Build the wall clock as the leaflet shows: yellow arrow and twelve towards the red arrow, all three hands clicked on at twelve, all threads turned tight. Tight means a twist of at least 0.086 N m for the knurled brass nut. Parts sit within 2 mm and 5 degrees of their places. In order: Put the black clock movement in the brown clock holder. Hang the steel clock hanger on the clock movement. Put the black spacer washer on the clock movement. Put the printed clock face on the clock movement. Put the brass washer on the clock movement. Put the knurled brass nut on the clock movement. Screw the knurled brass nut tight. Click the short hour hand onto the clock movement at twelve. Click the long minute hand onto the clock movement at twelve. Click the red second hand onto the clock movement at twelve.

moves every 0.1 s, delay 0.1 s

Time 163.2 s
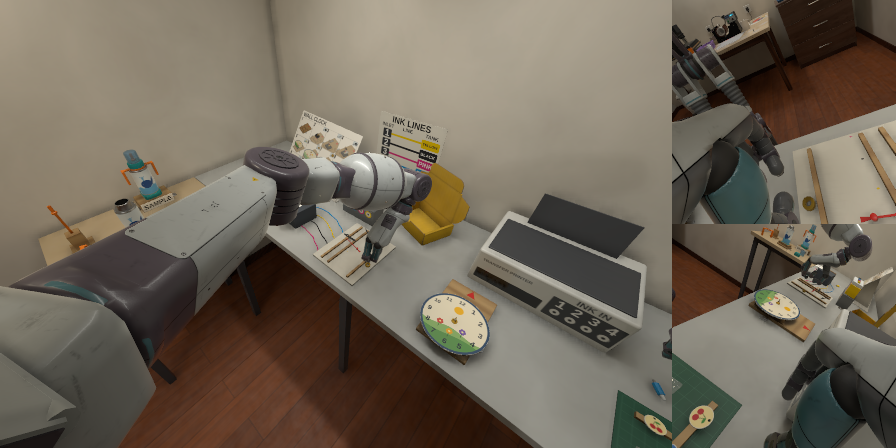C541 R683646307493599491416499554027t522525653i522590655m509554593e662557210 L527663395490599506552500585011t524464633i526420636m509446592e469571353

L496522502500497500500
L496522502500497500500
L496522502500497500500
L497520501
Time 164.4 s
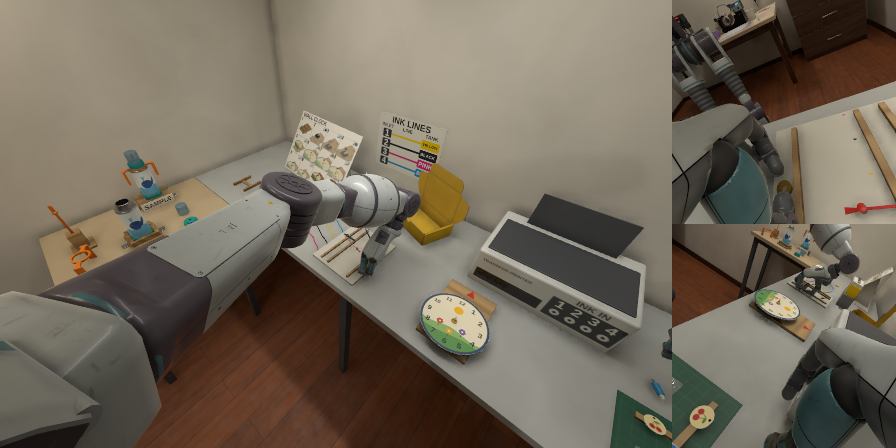C541 R683647307493599491416499554027t522525653i522590655m509554593e662557210 L525680396489599505547500588011t524464633i526420635m509446592e474581349

Lt500496500i500504500
Li500505500
L499502500i501505500
Lt500498501i500504501
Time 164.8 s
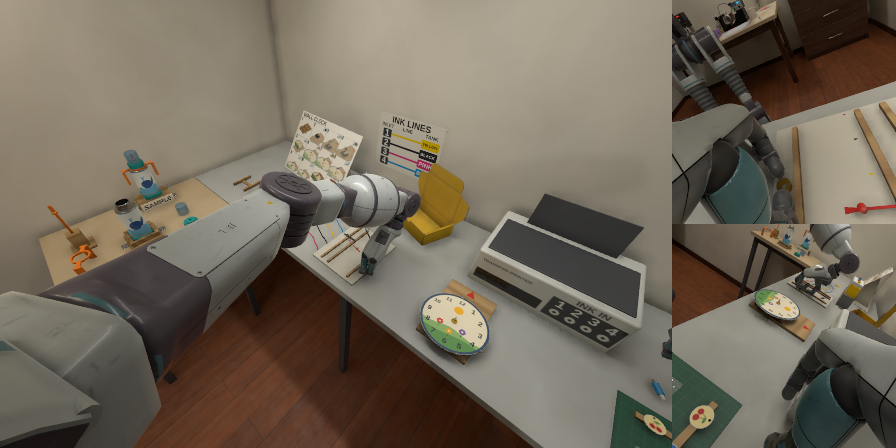C541 R683647307493599491416499554027t522525653i522590655m509554593e662557210 L525680396489599505546500589006t524461633i526423635m509446592e474581349

Lt500498501i500504501
Lt500497500i500500501
Lt500500499i500501499
Lt501499499i501503498m500500496
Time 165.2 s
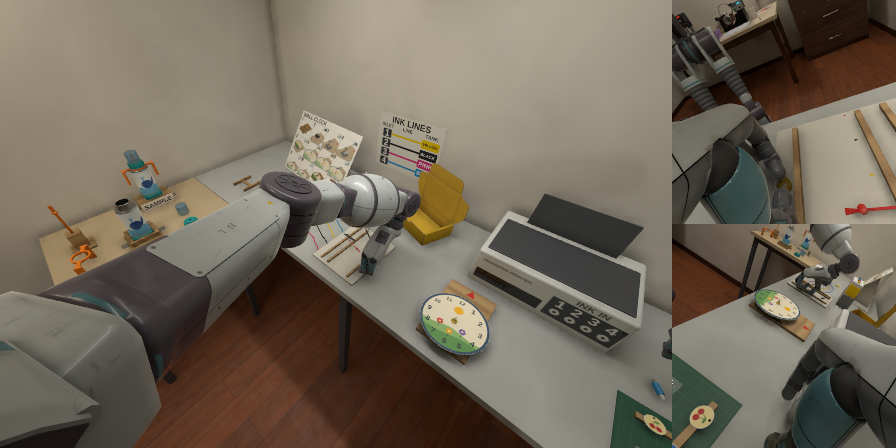C541 R683647307493599491416499554027t522525653i522590655m509554593e662557210 L525680396489599505546500589003t524459633i527427636m509446592e474581349

hold
Lt500498499m500500496
Lt500498500m500500496
hold
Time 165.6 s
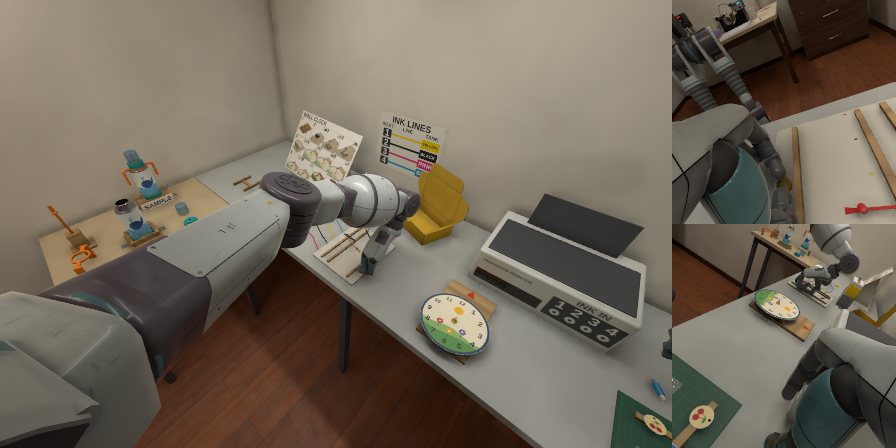C541 R683647307493599491416499554027t522525653i522590655m509554593e662557210 L525680396489599505546500589002t524459632i527427634m509445588e474581349

Lm500500496
hold
Lm500500496
hold
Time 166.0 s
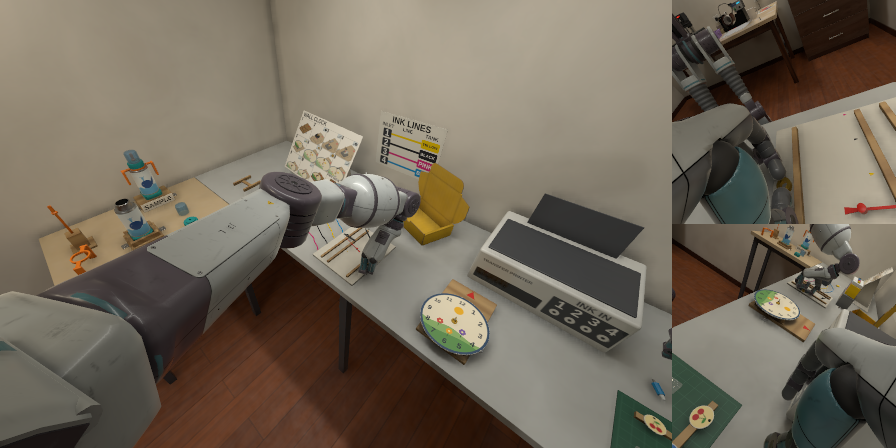C541 R683647307493599491416499554027t522525653i522590655m509554593e662557210 L525680396489599505546500589002t524459632i527427635m509445583e474581349

hold
hold
hold
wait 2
L499500501
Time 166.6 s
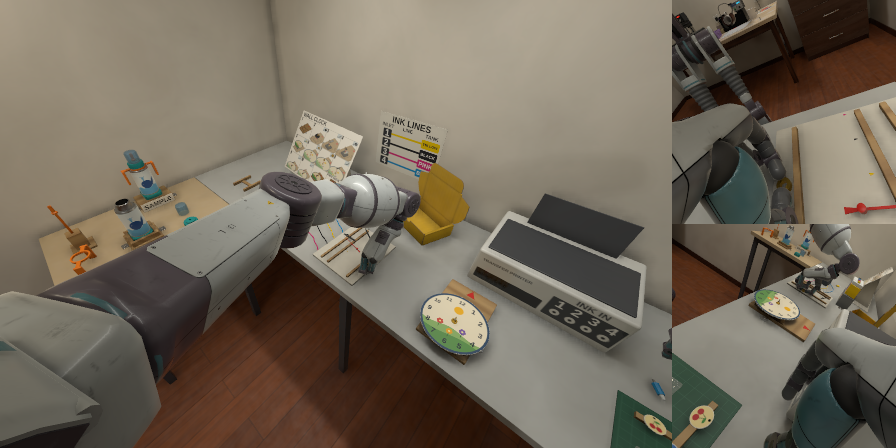C541 R683647307493599491416499554027t522525653i522590655m509554593e662557210 L525680396489599505546500589002t524459632i527427635m509445581e474581349

L499498501
L499495501
L500492500t501497499i500503499m500499500
L500490499i500502500
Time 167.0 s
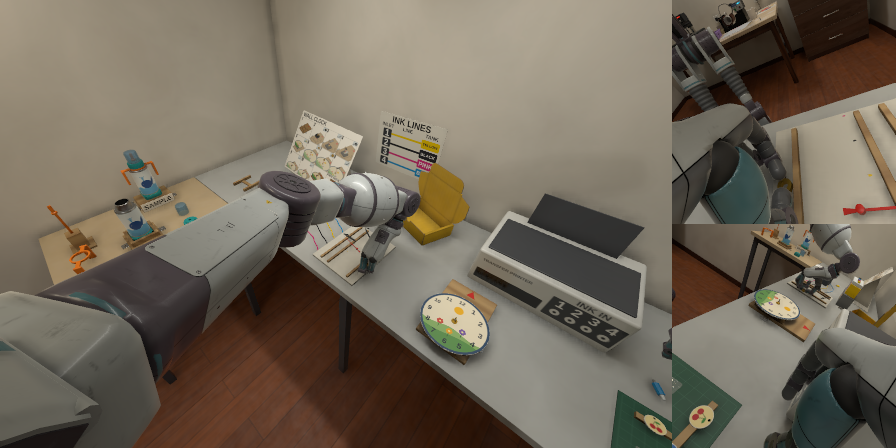C541 R683647307493599491416499554027t522525653i522590655m509554593e662557210 L524679396489599505546500589002t524459633i527428634m509445581e473580349

L500490499t501498500m500500501
L500493500m500501503
hold
Lm500500502
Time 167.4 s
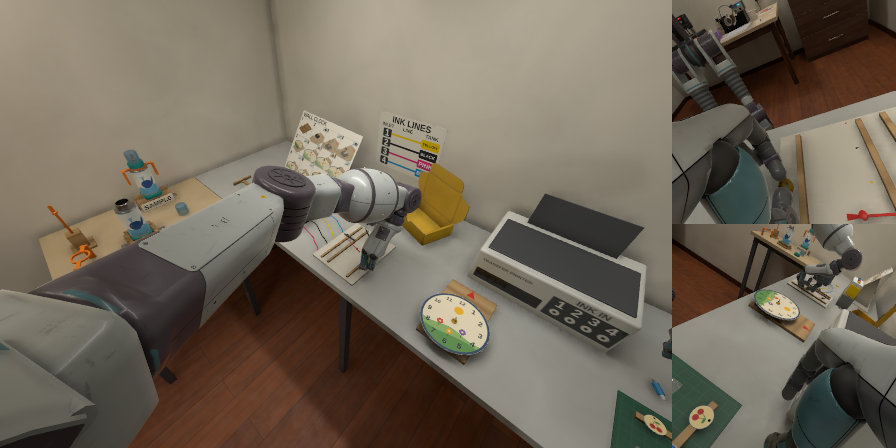C541 R683646307493599491416499554027t522525653i522590655m509554593e662557210 L525675396489599505546500589002t525459633i527428635m509445582e471578350

hold
hold
L500495500500498500500
L500490500500496500500
L500485500500494500500
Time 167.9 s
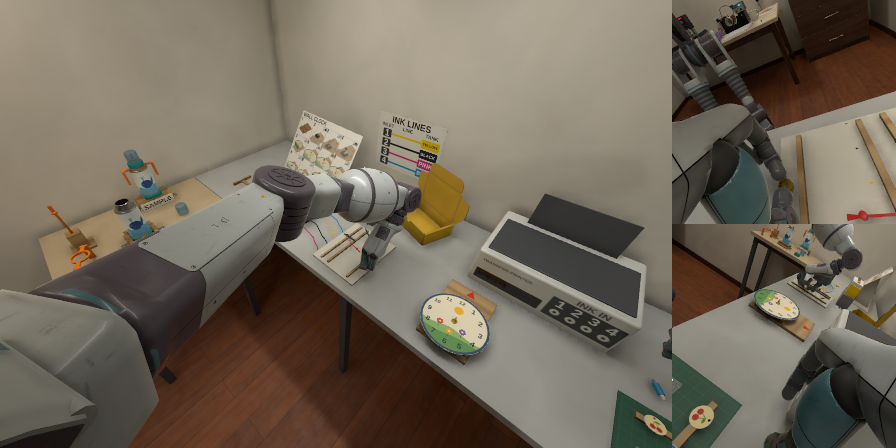C541 R683647307493599491416499554027t522525653i522590655m509554593e662557210 L525675396489599505546500589002t525459633i527428635m509445584e471578350

L501482499499492500500
L503476498499488500500e489487505
L504469496500484500500e483483507
L507460493500475500500e475482508
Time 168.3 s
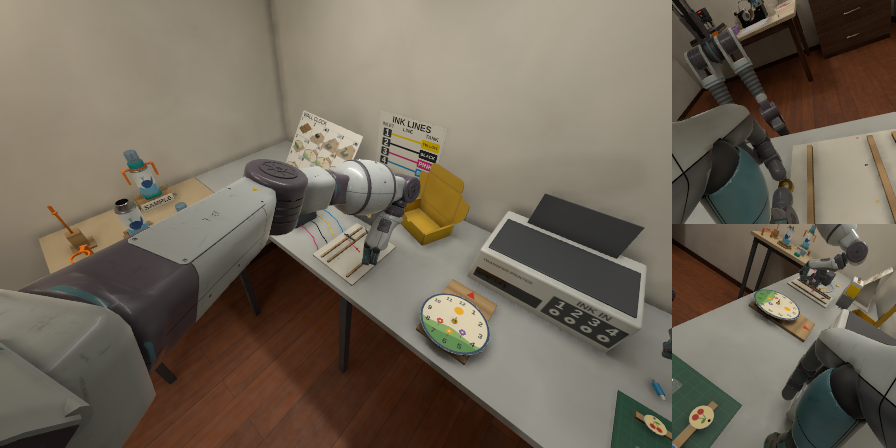C541 R683647307493599491416499554027t522525653i522590655m509554593e662557210 L525665395488599504532500595002t525459633i527428635m509445584e465572353

L510455489500467500500e467483508
L512457486499462499500t500497498i500503499e461485507
L515461483499459499500e456488505
L517467482499458499500t500496499m500500499e454491503
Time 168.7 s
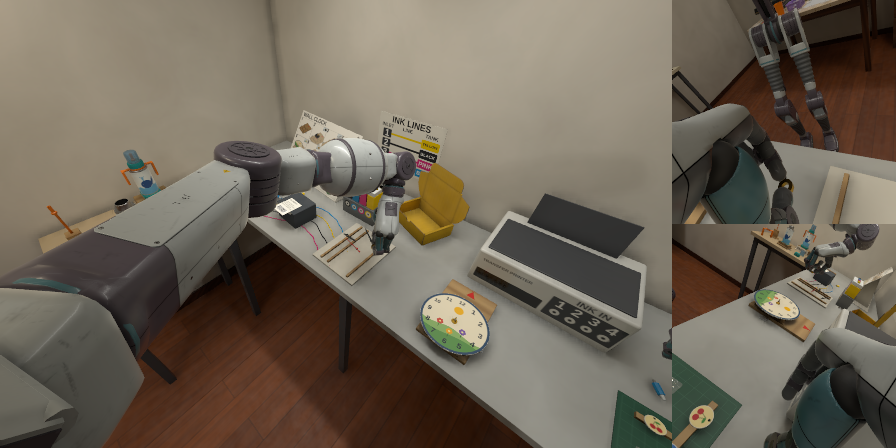C541 R683647307493599491416499554027t522525653i522590655m509554593e662557210 L530648391488599499487499599002t525459633i527428635m509445584e450566356

L518472480499458499500t500496499i501504499m500500498e452492501
L518477479499458499500e452493499
L519479479499458498500m500500498e452492498
L519484478499458498500e454491496
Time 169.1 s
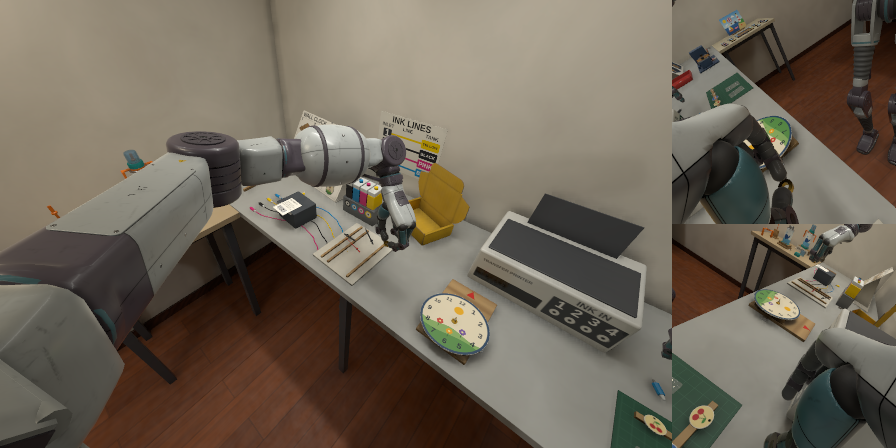C541 R683647307492599491416499554027t522525653i522590655m509554593e662557210 L536638384489599494439498579001t524459633i527428636m509445582e437563356

L519488478499458498500e458489495
L519489479500460498500e465484495
L518492479500463498500e472480496
L515497480500467498500
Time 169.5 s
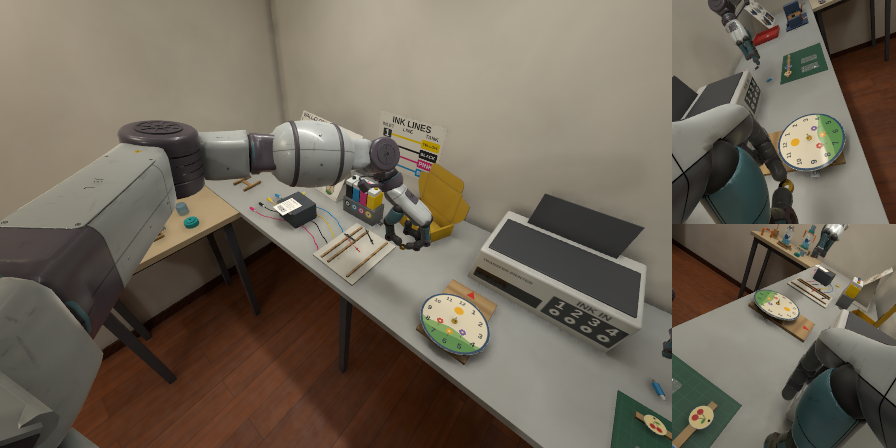C541 R683646307493599491416498554027t522525653i522590655m509554593e662557210 L545632375494599489406498533001t524459633i527428636m509445581e422557355

L514498484501471499500e490473499
L513498486501473499500e498467501
L512499487501475499500e503468501
L510502486500477499500e508471501
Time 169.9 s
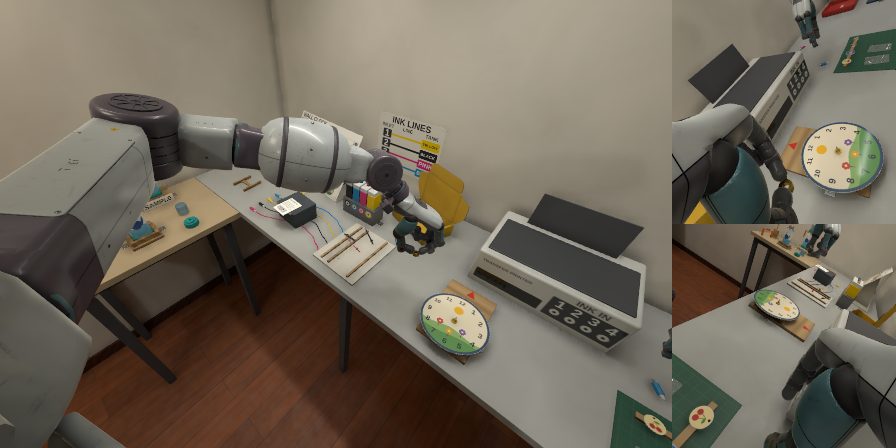C541 R683646307493599491416498554027t522525653i522590655m509554593e662557210 L551631368500599488400499491001t524459633i527428636m509445581e418546354

L511501487501478499500e510477501
L511502487501478500500e510490502
L511505486500476500500e509508503
L513504485500474500500e511518503
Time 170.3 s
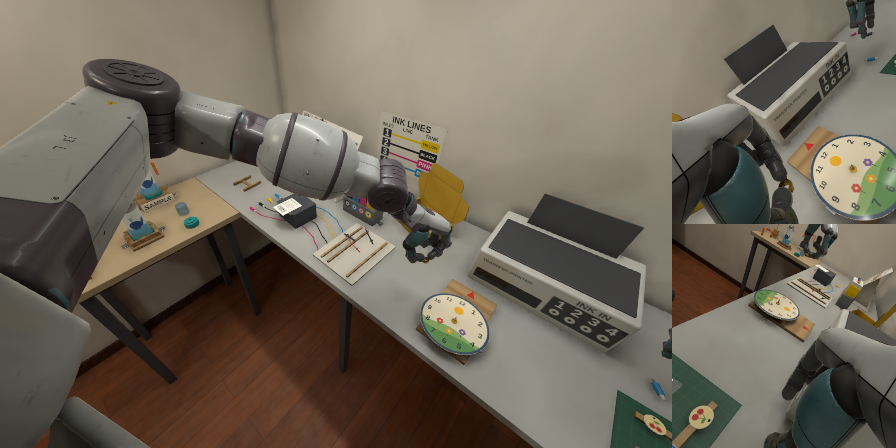C541 R683647307493599491416499554027t522525653i522590655m509554593e662557210 L555632363504599489408499460001t524459633i527428636m509445581e421537355

L514505484501471500500e517522503
L516509482501467500500e528526504
L518513479501462500500e541529505
L519518477501459501500e554531504
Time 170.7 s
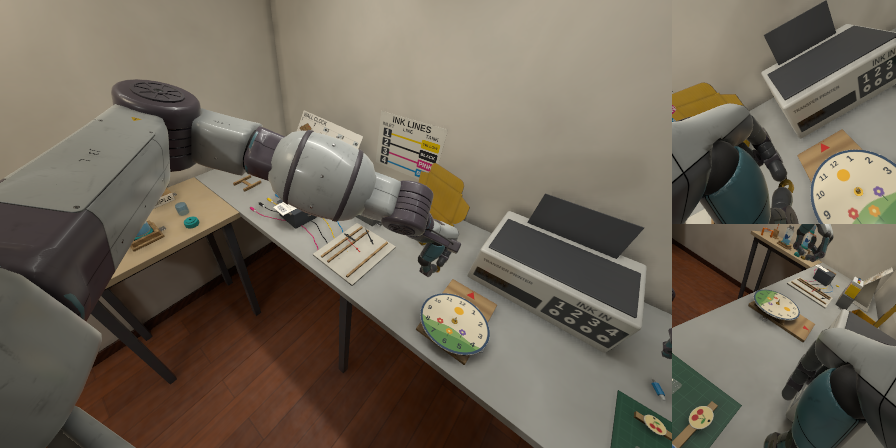C541 R683647307493599491416499554027t522525653i522590655m509554593e662557210 L562634356510599491437499422001t524459633i527428636m509445581e432549357

L520520478502458501500e563532501
L519525479502458501500e567535496
L517531480501459502500e568540491
L514536482501461502500e564543486
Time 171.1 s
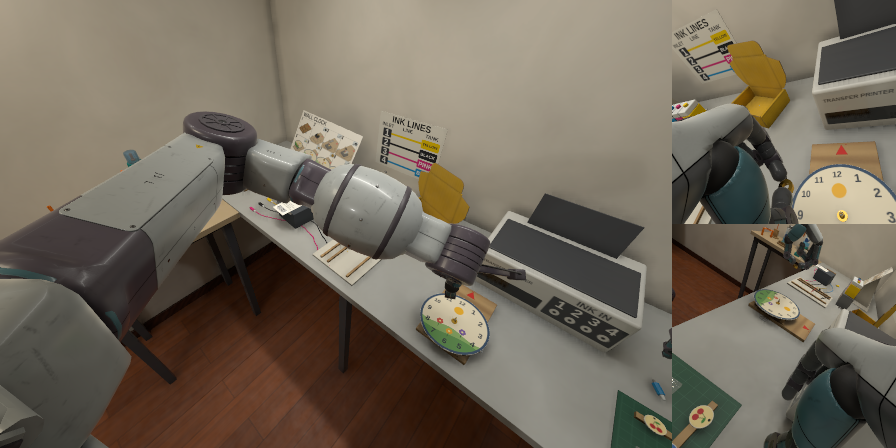C541 R683647307493599491416499554027t522525653i522590655m509554593e662557210 L568641348513599497483499401001t524459633i527428636m509445581e450558357

L512540485501463502500e556545482
L508542489501469502500e544543481
L505538493501476502500e532537483
R499500500 L501526496501485501500e519523488
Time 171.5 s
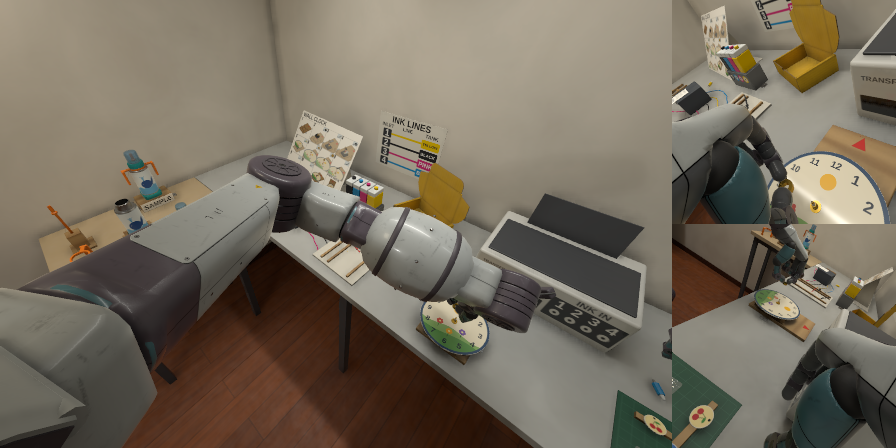C541 R683647307493599491416499554027t522525653i522590655m509554593e661557210 L574658343512599504538499407001t524459633i527428636m509445581e474579349

Le508510494
L499501500t501497499
Lt501498499i500503498m500500501
Lm500500502
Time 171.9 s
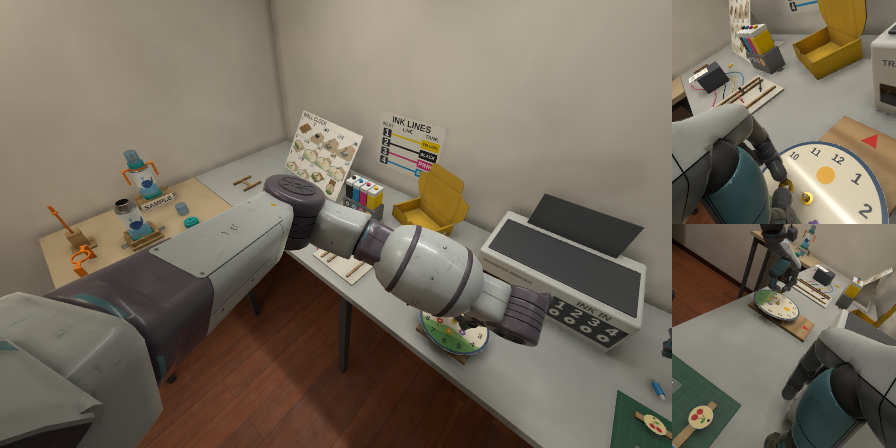C541 R683647307493599491416499554027t522525653i522590655m509554593e662557210 L574663342511599506546500411001t524459633i527428636m509445581e476582348

Lm500500503
L501500500i500502499
L501500500
hold
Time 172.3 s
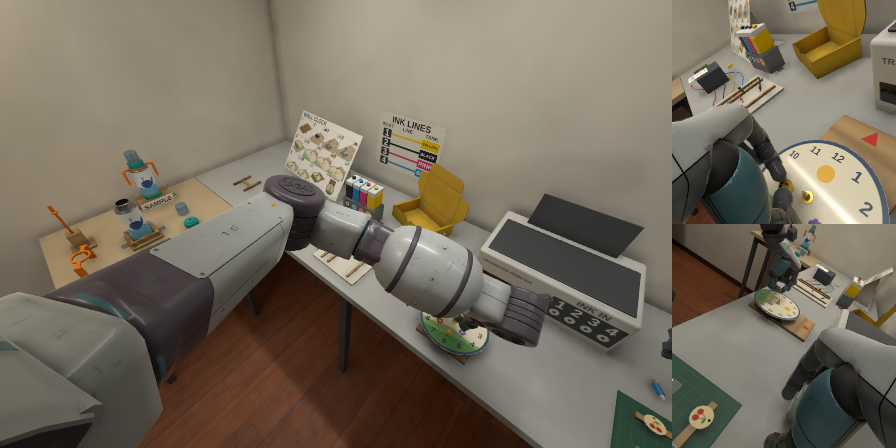C541 R683647307493599491416499554027t522525653i522590655m509554593e662557210 L574663342511599506546500411002t525459634i527429636m509445584e476582348

hold
L503502501501500499500
L506503501502500497500
L508504501502500496500
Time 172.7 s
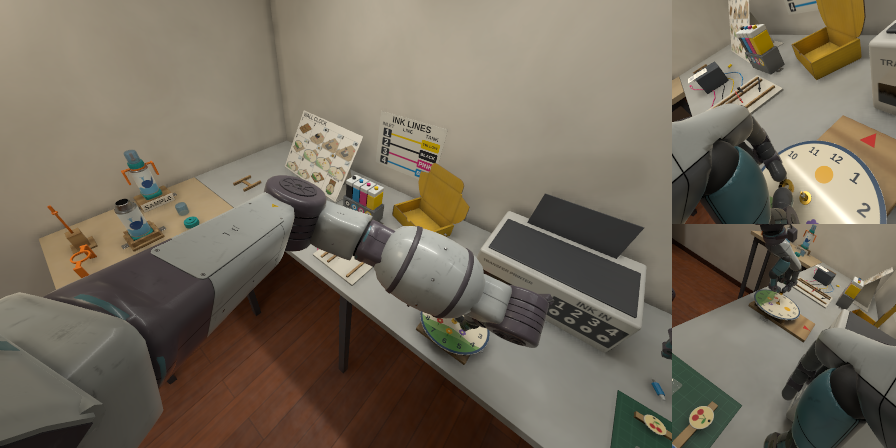C541 R683647307493599491416499554027t522525653i522590655m509554593e662557210 L575664342512599507546500411002t525459634i527429636m509445584e476582348

L507504501502500495500
L504505501502500497500
L501506501
L501505500
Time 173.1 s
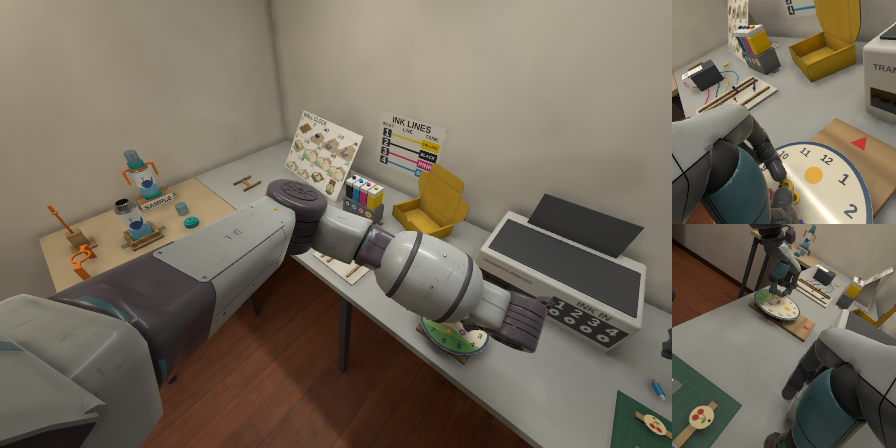C541 R683647307493599491416499554027t522525653i522590655m509554593e662557210 L577666343517598509546501411002t525459634i527429636m509445584e477584347

L500505500
L500506500
L500507500
L500507500e501501500
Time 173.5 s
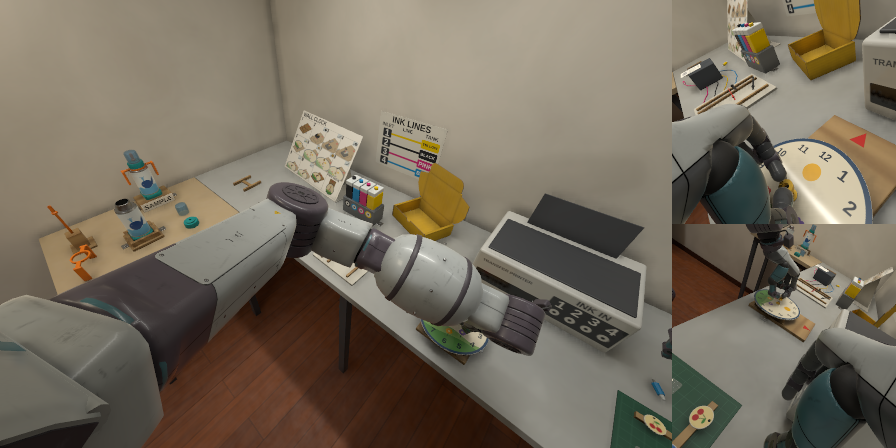C541 R683647307493599491416499554027t522525653i522590655m509554593e662557210 L577668343517598509546501411002t525459634i527429636m509445584e477585346

L500506500
L500506500
L500505500
hold
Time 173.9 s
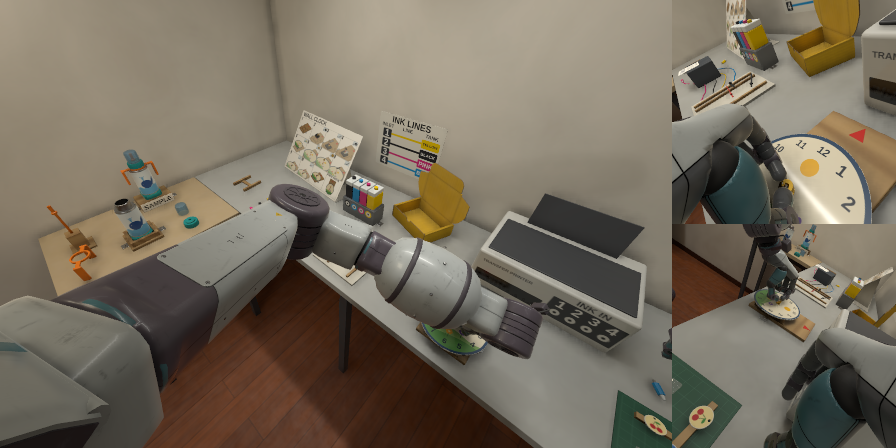C541 R683646307493599491416499554027t522525653i522590655m509554593e662557210 L577670343517598509546501411002t525459633i527428636m509445584e477586346

hold
hold
L500500502500513500500t500497499i501503499m500500501
L500500503499528500500t500496498i501504498m500501500e478480513
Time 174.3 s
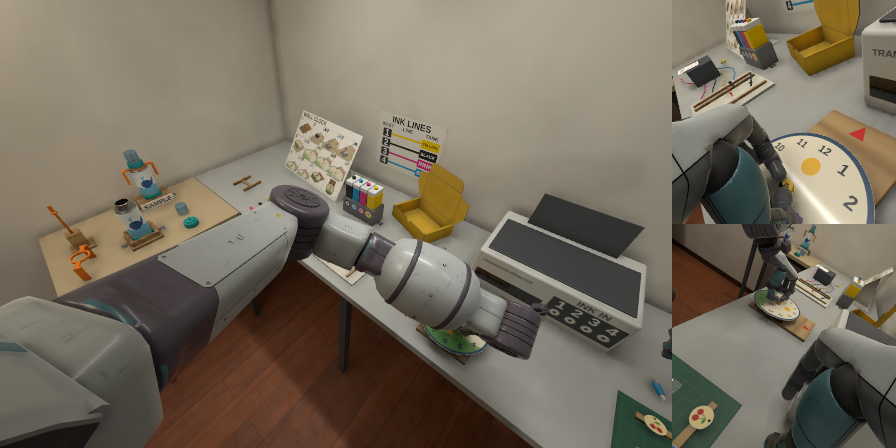C541 R683647307493599491416499554027t522525653i522590655m509554593e662557210 L577671343517598509545501411001t525459633i527428636m509445584e477586346

L499501504499541500500m500500499e467470518
L500501505499549501500t500495498m500499497e461466518
L501501505499553501500t501494498i501505498m500500497e459465516
L502501504499555500500t501493497i501506497m500500497e462464513
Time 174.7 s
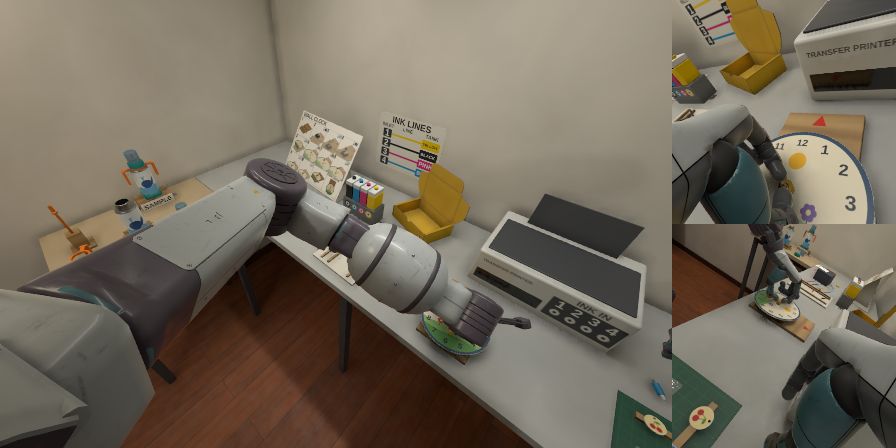C541 R683646307493599491416499554027t522525653i522590655m509554593e662557210 L578671344517599498487501401002t524459633i527429636m509445583e467576352

L502501504499555500500t501492497m500499497e471463511
L503501503499553500500i501507497e486459508
L503501502499548499500e504454505
L503501501499543499500
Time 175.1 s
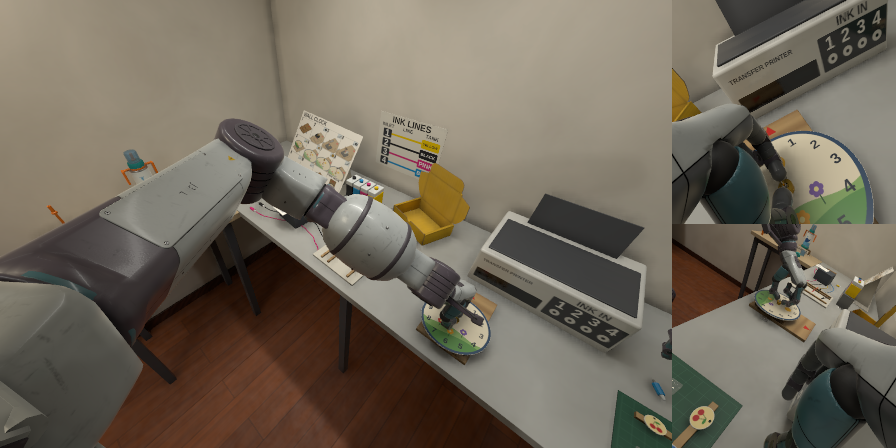C541 R683647307493599491416499554027t522525653i522590655m509554593e662557210 L579671344510599488423500437002t524459633i527429635m509444579e457560356

L503501501499537500500
L502501501499526500500
L501501502500514500500
L500501501500508500500
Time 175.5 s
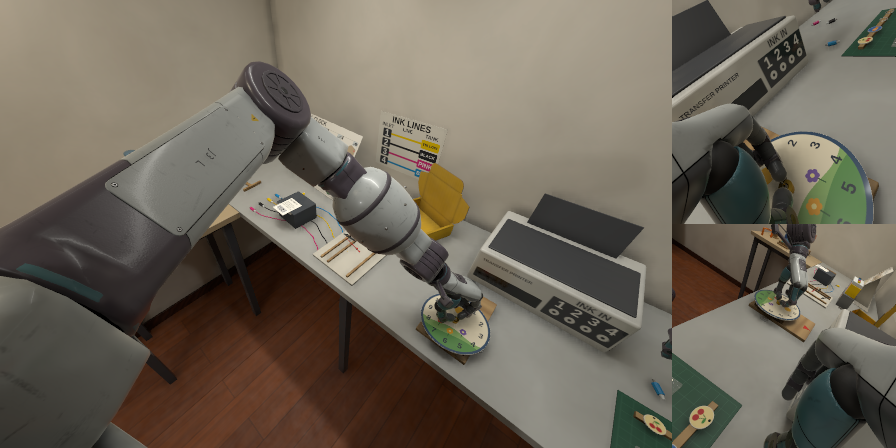C541 R683647307493599491416499554027t522525653i522590655m509554593e661557210 L579671345504599485403500477002t524459633i527429636m509444579e469540355

L500501501500507500500
L501501501500507500500
L501501501500507500500
L501501501500507500500
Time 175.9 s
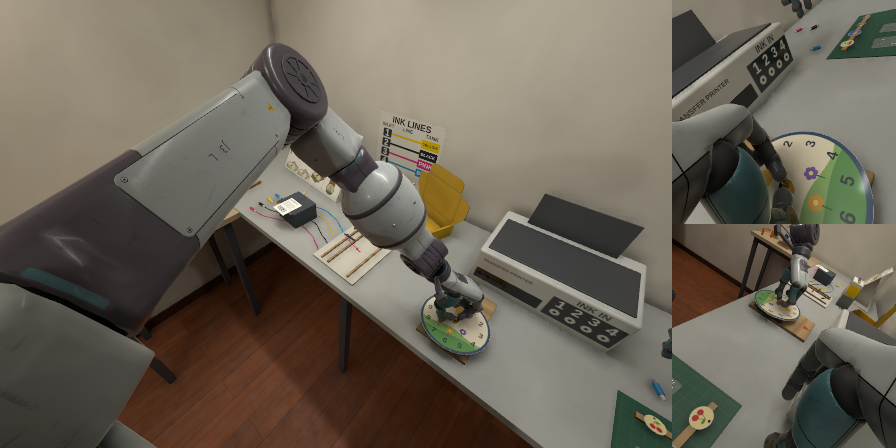C541 R683647307493599491416499554027t522525653i522590655m509554593e662557210 L579671344503599485401501487002t524459634i527429636m509444579e476534353

L502500501500507500500
L502500501500507500500e512495496
L502500501500507500500e504501499
L501502500500507501500e502504500
